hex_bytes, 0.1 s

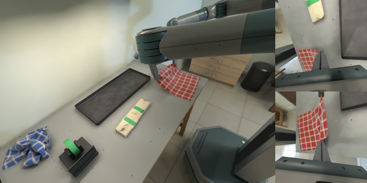R 249 512 861, 8 90 -42, -61 38 70, 2. L 97 511 681, 29 94 -15, -73 32 60, 2. Base. Camera 1378, -3 67 74, 100 5 0

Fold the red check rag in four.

8067EC7F8800800800FFF8017F77F2800800800FFF800800800
